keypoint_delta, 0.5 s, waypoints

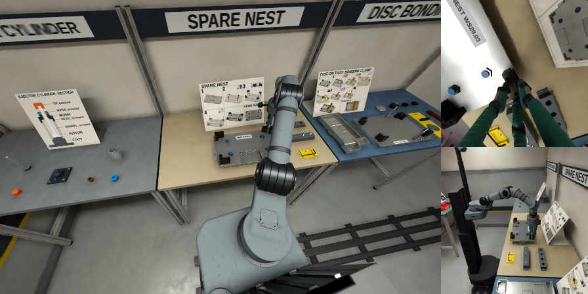R 306 709 709, 0 100 0, -43 0 90, 24. Base. Head -17 52. Camera 784, 0 78 62, 100 0 0

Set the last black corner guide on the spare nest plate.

R500500500509500481491500519 B500500500
